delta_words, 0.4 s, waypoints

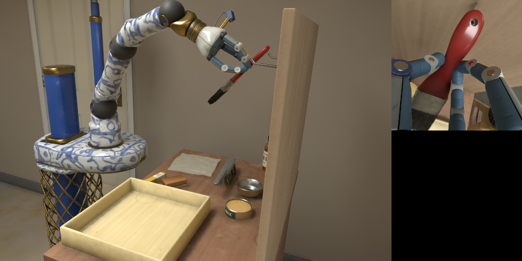R 136 83 836, 81 51 -30, -36 2 -93, 11, tips 0 -27 146, 4 5 146, -5 4 145. Camera 584, 1 31 95, 100 -3 0

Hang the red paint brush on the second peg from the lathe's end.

R right 6 down 5 near 3 open 22t500534481i468478464m534480465
